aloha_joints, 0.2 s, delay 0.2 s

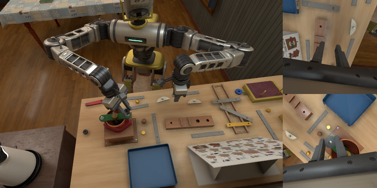R joints 105 20 -95 89 -74 65 -6, 475 42 225, 12 41 -91, 96 -28 0, 26. L joints 104 65 -86 123 -76 101 -17, 350 250 222, 0 0 -100, -97 -23 0, 29. Torso joints 383. Base. Camera 776 206 827, -55 -16 -82, -22 97 -4
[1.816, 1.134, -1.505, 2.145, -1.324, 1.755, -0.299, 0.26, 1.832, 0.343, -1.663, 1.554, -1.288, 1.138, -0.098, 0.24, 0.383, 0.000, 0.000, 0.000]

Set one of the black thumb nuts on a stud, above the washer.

[1.816, 1.134, -1.505, 2.145, -1.324, 1.755, -0.299, 0.26, 1.814, 0.347, -1.675, 1.568, -1.308, 1.116, -0.091, 0.00, 0.383, 0.000, 0.000, 0.000]
